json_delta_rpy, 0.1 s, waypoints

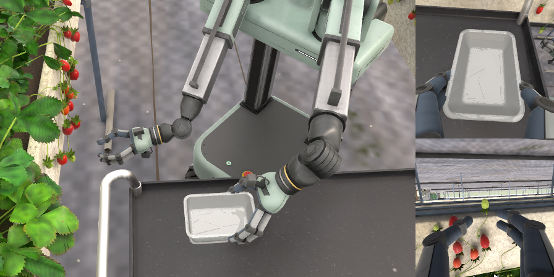R 714 -189 683, 79 -60 -17, 60 80 0, 42, tips 0 -30 145, 12 29 146, -12 29 146. L 766 314 889, 46 -45 -77, -70 -71 0, 97, tips 0 58 145, 12 -57 147, -12 -55 147. Camera 1291 592 1786, -55 -38 -74, -62 78 6

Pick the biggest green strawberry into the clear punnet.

{"right": {"position": {"x": 28.3, "y": -22.2, "z": -6.4}, "thumb": {"thumb_x": 0.0, "thumb_y": -0.1, "thumb_z": 0.0}, "index": {"index_x": 0.0, "index_y": -0.5, "index_z": 0.0}, "middle": {"middle_x": 0.0, "middle_y": -0.5, "middle_z": 0.0}}, "left": {"position": {"x": -8.0, "y": -4.9, "z": 44.8}, "rotation": {"roll": -0.1, "pitch": -0.1, "yaw": -0.5}, "grip": 0.65, "thumb": {"thumb_x": 0.0, "thumb_y": -2.4, "thumb_z": 0.3}, "index": {"index_x": 0.0, "index_y": 4.8, "index_z": 0.1}, "middle": {"middle_x": 0.0, "middle_y": 3.8, "middle_z": 0.1}}}
